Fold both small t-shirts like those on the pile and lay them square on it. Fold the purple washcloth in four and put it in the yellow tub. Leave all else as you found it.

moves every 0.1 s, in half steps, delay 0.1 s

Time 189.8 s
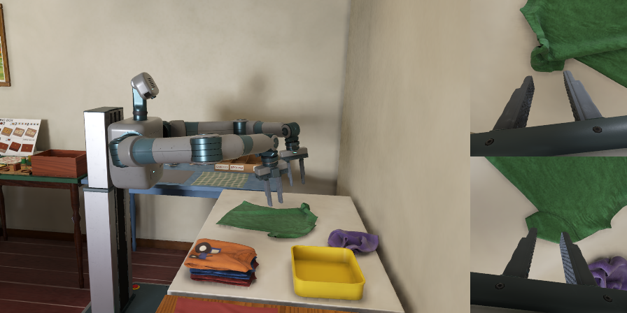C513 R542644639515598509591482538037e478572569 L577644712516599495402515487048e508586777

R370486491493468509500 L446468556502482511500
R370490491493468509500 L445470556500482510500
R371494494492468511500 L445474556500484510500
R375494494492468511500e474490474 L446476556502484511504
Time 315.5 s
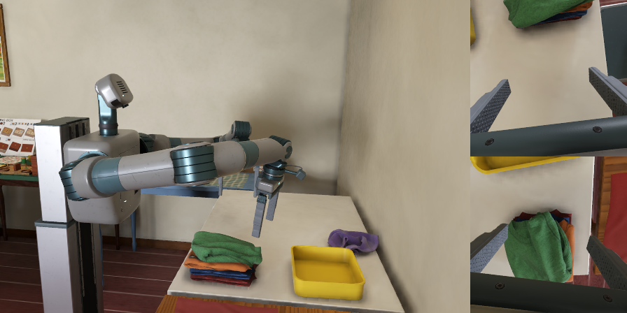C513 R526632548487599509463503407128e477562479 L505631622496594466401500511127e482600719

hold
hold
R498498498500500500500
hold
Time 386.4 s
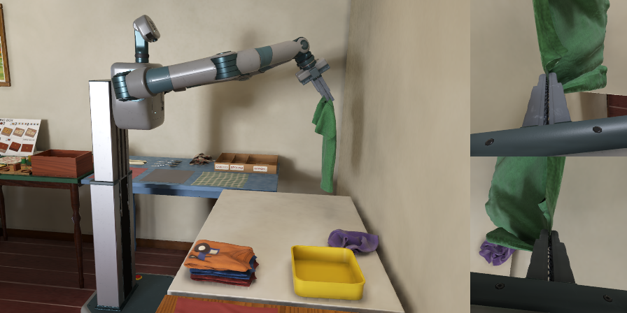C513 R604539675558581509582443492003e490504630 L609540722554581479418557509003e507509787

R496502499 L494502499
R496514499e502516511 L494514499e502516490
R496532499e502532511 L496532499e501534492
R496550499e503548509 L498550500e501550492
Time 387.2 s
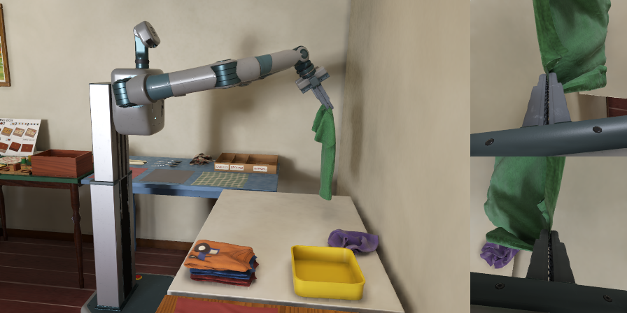C513 R604549675558581509582443492003e490512629 L609549722554581479418557509003e507517788

R494538499e504546513 L494538501e502544488
R496540499e504548513 L496540499e500546488
R496540499e504548513 L498540500e502546488
R498536502e504544513 L498536500e500542486
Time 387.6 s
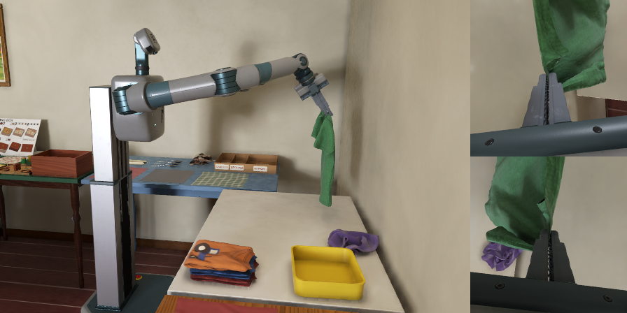C513 R604556675558581509581443492003e490520629 L609557722554581479418557509003e507525788

R496536501e504544513 L496536499e502542488
R496532501e502542514 L496530501e500538488
Re502534514 L496520499e498532488
L496506501e501518484
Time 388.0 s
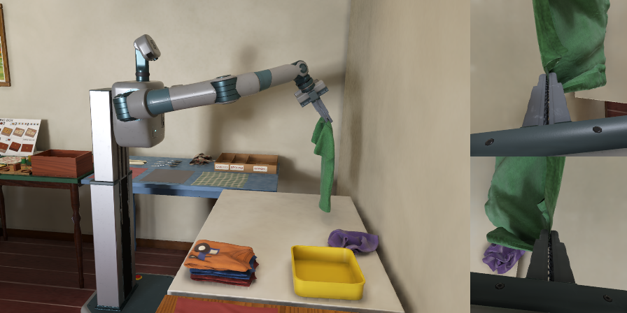C513 R604563675558581509582443492003e490527629 L609564722554581479418557509003e507532788

R496498499 Le500508486
hold
hold
hold
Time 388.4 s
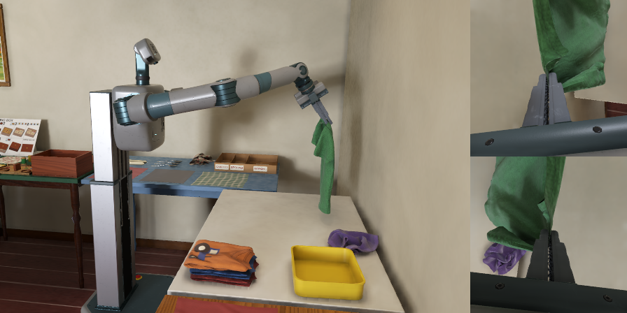C513 R604564675558581509582443492003e490529630 L609564722554581479418557509003e507533788

hold
hold
hold
L496498499
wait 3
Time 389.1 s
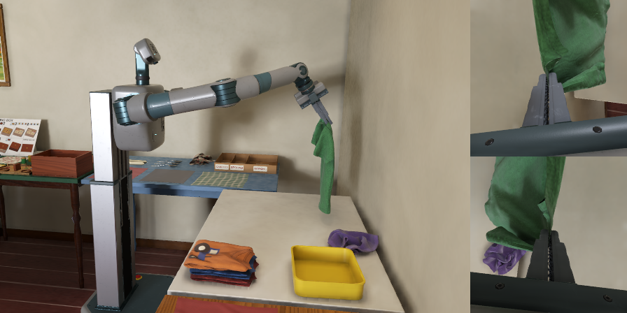C513 R604565675558581509582443492003e490529630 L609565722554581479418557509003e507533787

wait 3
R494514501497492506500 L494514501506508503500
R489532502492484511500 L492532501511516508500
R485548504489478517500 L488548502516524515500
R483554503487474520500 L484554501518526517500
R478558500488472522500 L477558502517528519500
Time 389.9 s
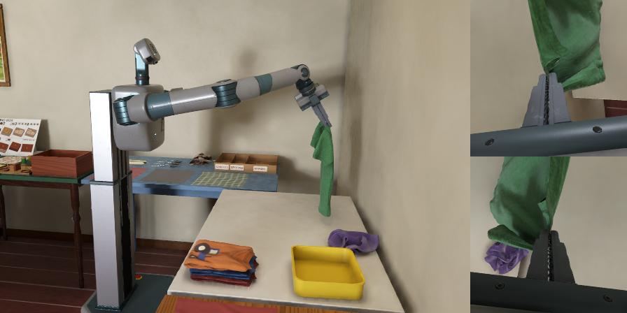C513 R603569675553584511585447500003e491530632 L608569722550584479417553518003e507535785

R471560503488472524500 L469562501515528521500
R463562502490474525500 L463562504513526522500
R457564505492476525500 L457562503512526524500
R449566504496478526500 L452562507510522524500
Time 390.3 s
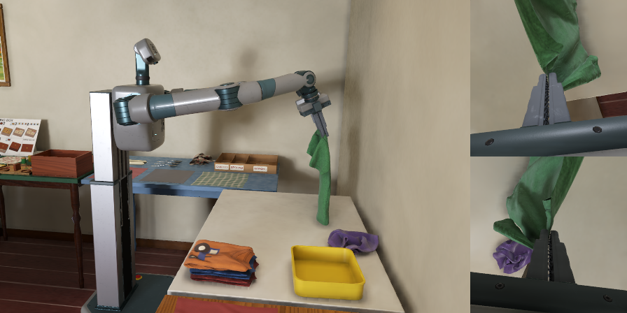C513 R600579675539591512590460518003e493534640 L604580723535591480416540536003e508537779

R444564505496480526500 L446564506510520526500
R442564505498482526500 L442566505508516524500
R442564505498486524500 L442564505506514523500
R440562507500490522500 L442562507503510521500
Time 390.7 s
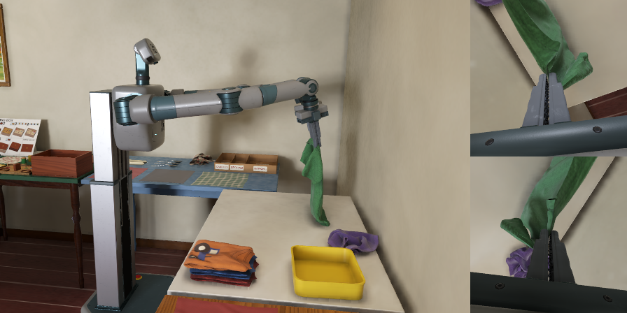C513 R592591676522596514592474530003e495538643 L597591723519597482416525549003e509542775

R441558505501492518500 L442560507503508519500e503530505
R441556505501494518500 L442554507503506517500
R443550503501494516500 L442552505501506516500
R446548506502496514500 L447546504502504514500
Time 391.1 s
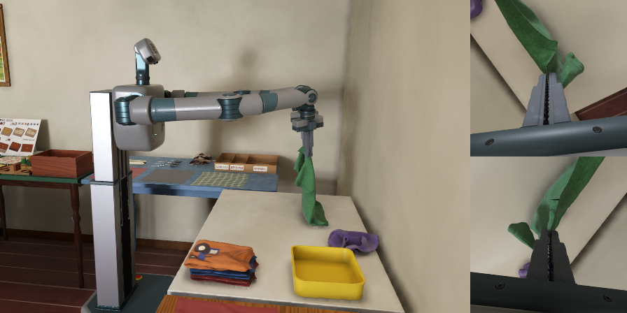C513 R583602677510598515593485535003e495544639 L588602725507598484417515554003e509547778

R453540503502498511500 L455540505500502512500
R467526503501500506500 L469526503
hold
R492500501500500502500 L490502500500500502500
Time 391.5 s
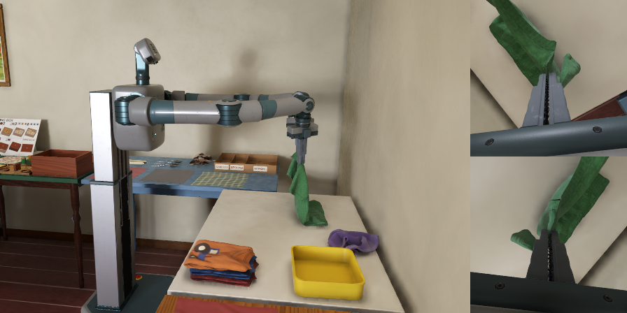C513 R575610678503599516593492536003e494549634 L580610725500599484417508555003e509552783

hold
R496498501
hold
hold
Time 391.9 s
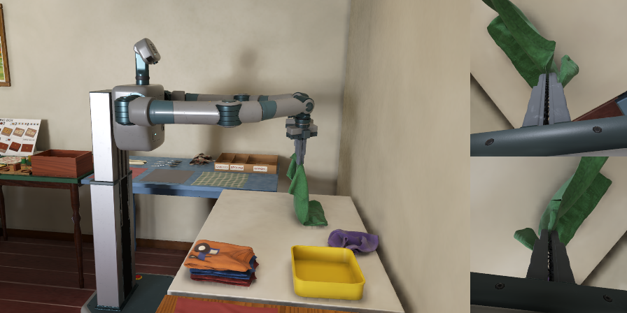C513 R575610678502599516593492536003e494549634 L579610725499599484417508555003e509553783

hold
hold
hold
hold
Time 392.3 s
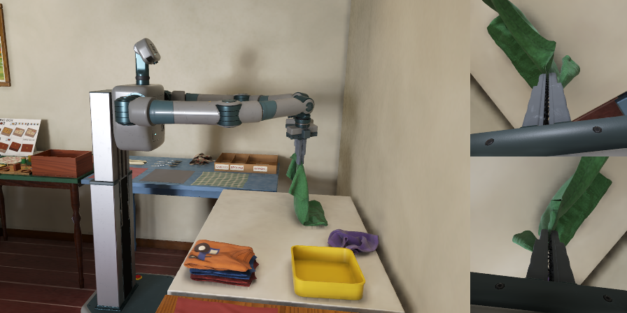C513 R574610678502599516593493536003e494549634 L579610725499599484417508555003e509553783

hold
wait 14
R494500499 L494500501
R482514501 L482514501
R463532502 L465532503
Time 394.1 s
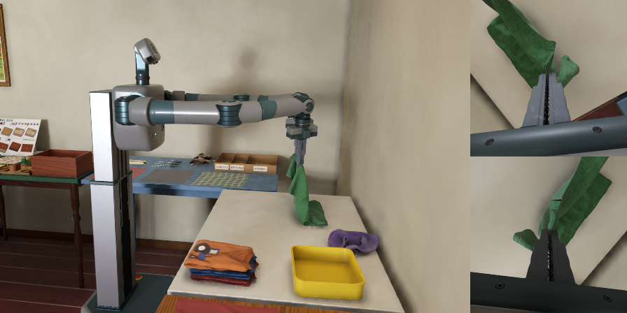C513 R574610678502599516593492536003e494549634 L579610725499599484417508555003e509553783

R446550506 L446548506
R436558506 L438556508
R428560509 L428562507e489544557
R421562510 L422564508
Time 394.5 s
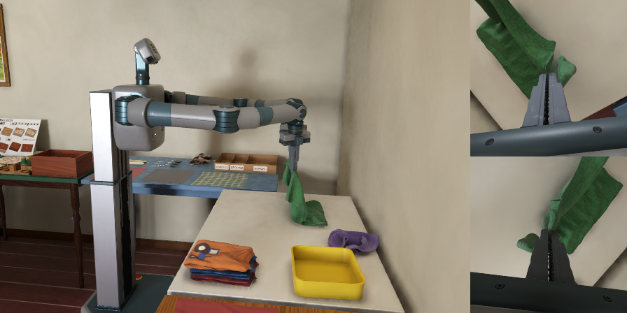C513 R566619679502599515593492536003e492554625 L571619726499599484417508555003e508559792

R416564509 L416564507
R412564508 L410562508
R405562509 L405560509
R401558511 L401558511
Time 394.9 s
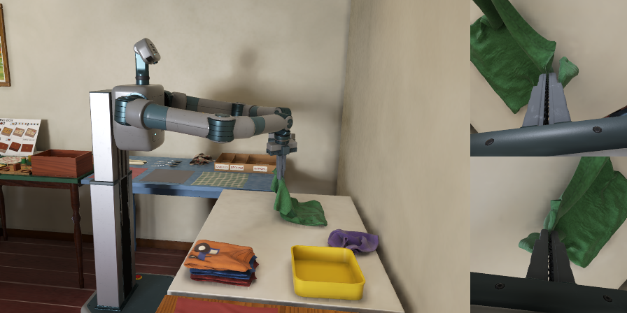C513 R552630681502599516593492536003e487561614 L557630728499599484417508555003e504566804

R399554510 L399556510
R399552510 L399552510e477534545
R399548510e475528464 L401548511
R403544509 L403544509
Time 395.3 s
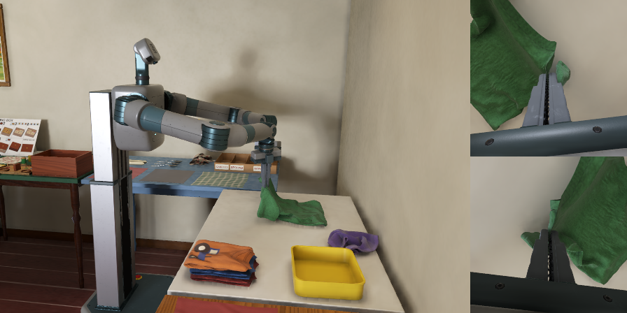C513 R535640683502599516593492536003e482567605 L540640729499599484417508555003e500574814

R407540510 L407540510
R413536510 L414536509
R420532507 L422532508
R430526507 L432526507
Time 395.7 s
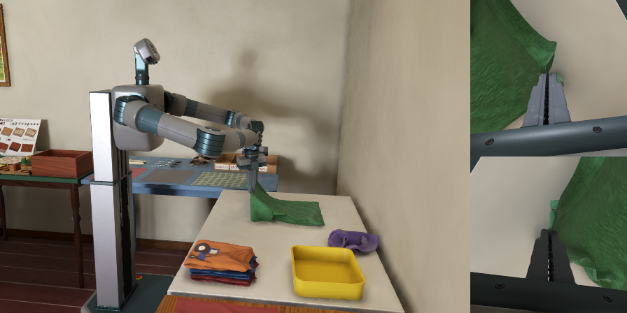C513 R520647684502599516593492536003e478571600 L525647731499599484417508555003e495578821

R453516505 L453516505
hold
hold
hold
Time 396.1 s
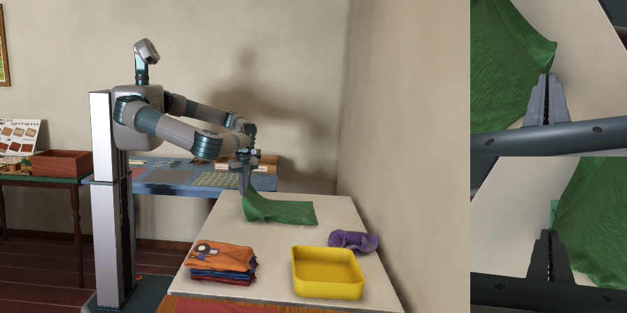C513 R512650685502599516593492536003e476574598 L517650732499599484417508555003e493581824

hold
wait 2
R500498500
hold
hold
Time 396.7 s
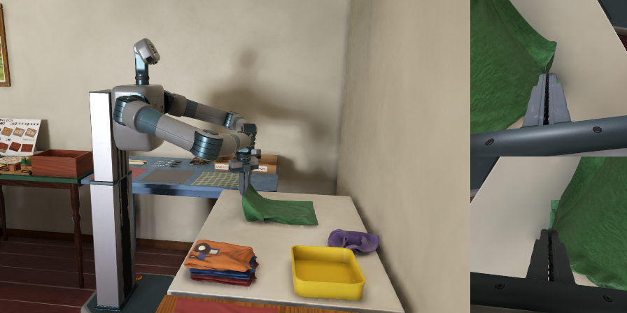C513 R512650685502599516593493536003e476574598 L517650732499599484417508555003e493581824

hold
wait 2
R500484500500506500500 L502484500500494500500
R504468499500514502500 L504470501502486502500
R509452497501522504500 L508452499501478504500
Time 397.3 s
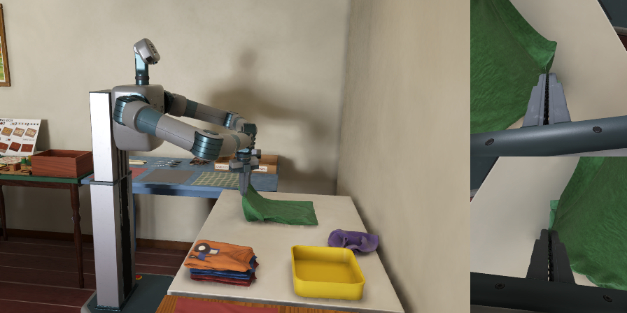C513 R513650685502599516593493536003e476574598 L518650732499599484417508555003e493581824

R509444497501528504500 L508444499501472504500
R509440497501530504500 L511438498499470504500
R508440499499530504500 L511438498501470504500
R508444499499528504500 L510446500501472504500
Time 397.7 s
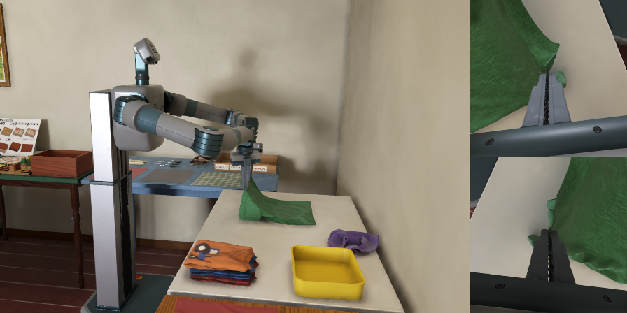C513 R514641685502599516598494522003e476570597 L519641732499599484409506542003e495577823

R508454499499522504500 L508454499501476504500
R504468499502514502500 L504470499
R502484500
R498496500500502500500
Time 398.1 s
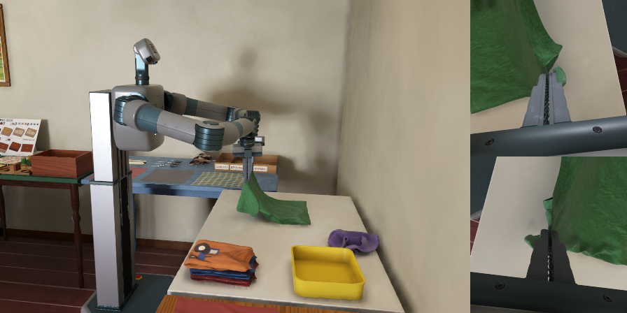C513 R516633685502599516600497508003e477566597 L521633732499599484404503528003e496574823

hold
hold
hold
hold
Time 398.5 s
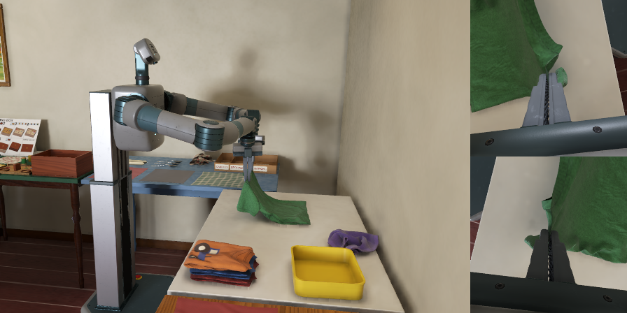C513 R516632685502599516600497507003e477566597 L521633732499599485404503528003e496573822

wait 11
R496514497488500502500 L497502495490500500500
R497530495475500504500 L496506489482500501500e484514524
R498544498465500505500 L496512489475500502500
R500546502463500502500 L499514496475500502500
R500544512467500503500 L499514508477500502500
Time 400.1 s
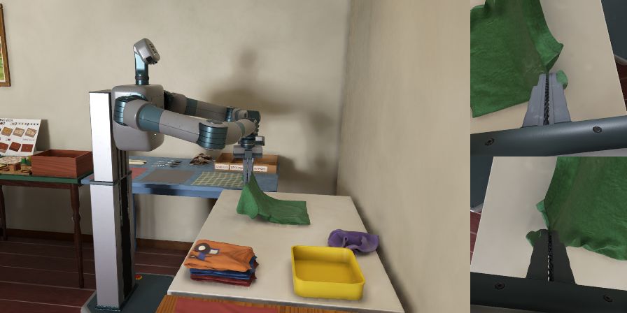C513 R516637684500600505600500507003e481565603 L521634730498597477404505527003e494575826

R500540524471500502500 L499514520481498503500
R499538544480500501500 L499512534486500502500
R499536559484500499500e532514592 L499512546490500500500
R498534562e525516583 L498508550
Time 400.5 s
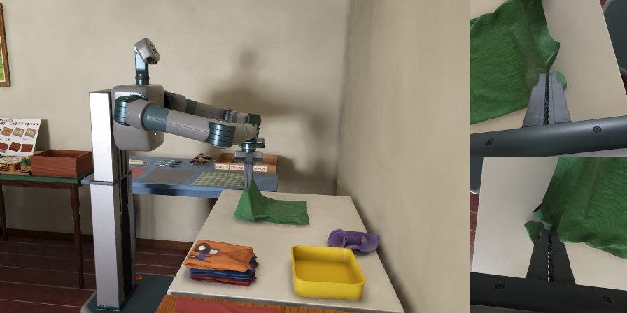C513 R517644688498599487600502507003e488567617 L521636733496594465404506526003e488579833

R499534559 L496506548
R496532552 L495506544
R495532546 L494504540500500500500
R493528541 L492502535
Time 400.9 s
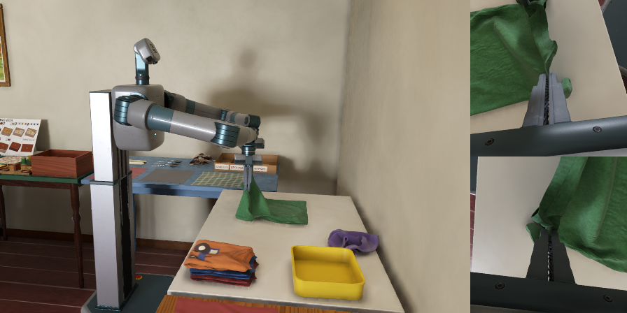C513 R517651698498598483600503506003e491570630 L521638741497593463404507526003e483579841

R494524536 L493502531
R494514525 L493500519
hold
hold
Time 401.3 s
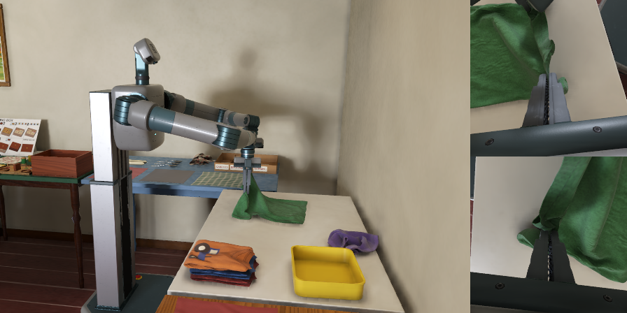C513 R516655705498599483600503507003e492573636 L521639747496593462404507526003e479579845

hold
R498498498
hold
L498498500
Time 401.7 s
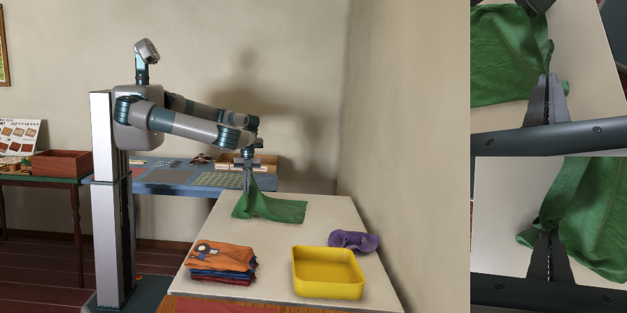C513 R516656705499599483600503507003e492573637 L520639747496593463404507526003e479579845

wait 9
R496500497508500499500 L498498500508500499500
R494500499514500498500 L498498502516500499500
R492502497523500498500 L500500502523500498500
R490504496527500498500 L500502502527500496500
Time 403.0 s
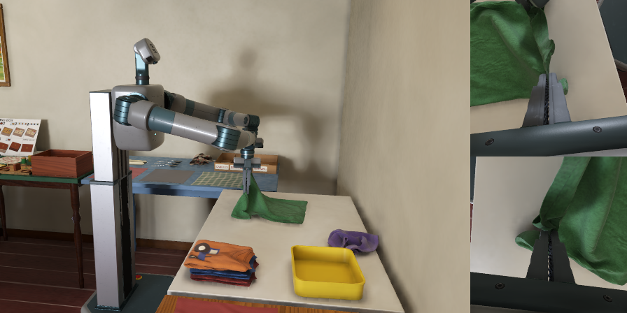C513 R516656706499599487600502507003e492574634 L520639748496594466404506527003e480578844

R488508496529500497500 L500504502529500497500
R486510498531500497500 L498508500531500497500
R485514494533500497500 L497514491533498497500
R484516487535500497500 L495522481533498497500
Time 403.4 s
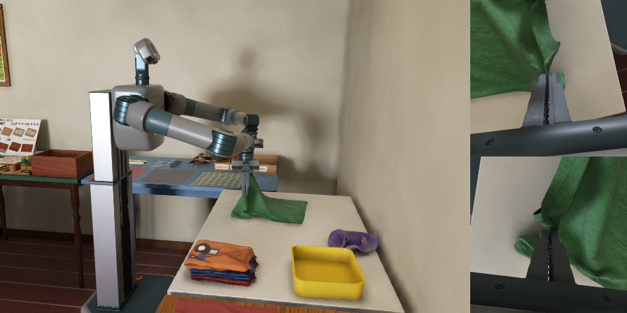C513 R514657705501600503600499507003e488578623 L521640748498598482404504528003e486576838

R481520479535500497500 L494532463533500495500
R478520472533500497500 L492540448529500497500
R476520470527500496500 L491544442525500498500
R476520470521500497500 L491540444519500497500
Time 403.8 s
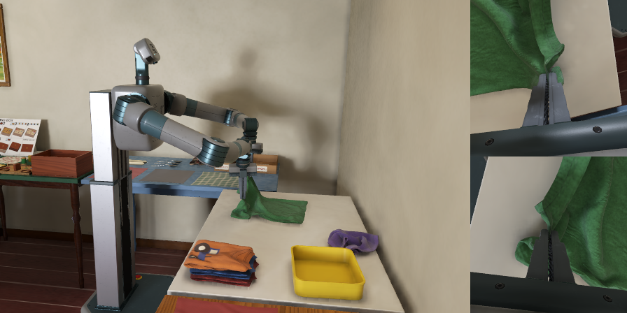C513 R512660702502597523600496506003e479584608 L520645743500600500404500528003e494578824

R478518472514500498500 L490536450514500498500e526518425
R480514475510500500500 L487532453511500498500e521514434
R482514475 L488528460
R483510479504500499500 L488524464
